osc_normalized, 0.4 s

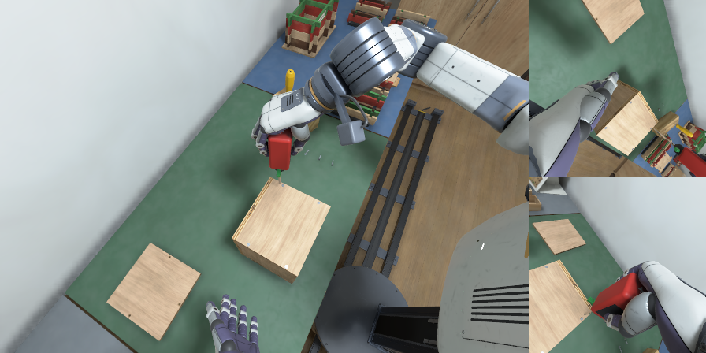R 497 -80 360, 0 0 -100, 91 41 0, 36, tips 16 23 124, 22 74 126, 4 73 126, -12 65 122, -28 67 110. L 432 169 289, 19 -97 -15, -36 -21 91, 28, tips 55 -104 75, 26 -139 102, 5 -153 102, -18 -145 98, -40 -123 85. Base. Camera 376 175 773, 26 -40 -88, -87 -49 -3

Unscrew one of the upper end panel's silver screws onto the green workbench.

[-0.032, -0.035, -0.020, 0.000, 0.000, 0.000, 0.57, 0.000, 0.000, 0.000, 0.000, 0.000, 0.000, 0.000, 0.000, 0.000, 0.000, 0.000, 0.000, 0.000, 0.000, 0.000, 0.000, 0.000, 0.000, 0.000, 0.000, 0.000, 0.43, 0.000, 0.000, 0.000, -0.002, 0.025, 0.025, 0.000, 0.000, 0.000, 0.000, 0.000, 0.000, 0.000, 0.000, 0.000, 0.000, 0.000, 0.000]
